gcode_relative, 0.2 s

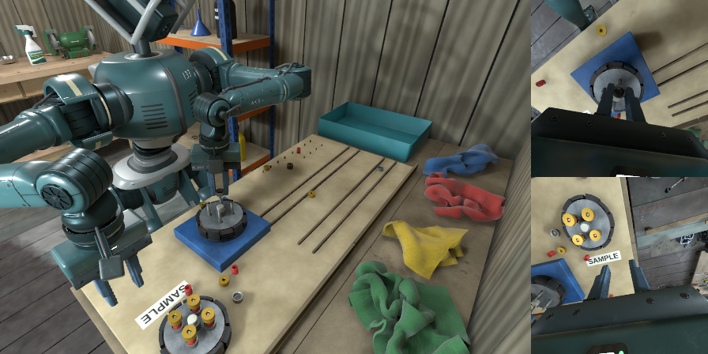R 463 -354 164, -1 -1 -100, 0 -100 1, 34. L 354 -55 137, -2 -1 -100, 71 71 -2, 20. Base. Camera 822 -421 567, -54 63 -56, 76 65 -1

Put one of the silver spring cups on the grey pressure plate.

T2 G91 G1 X-1.1 Y0.2 Z-3.5 A0.5 B-0.7 C0.0 S0.4
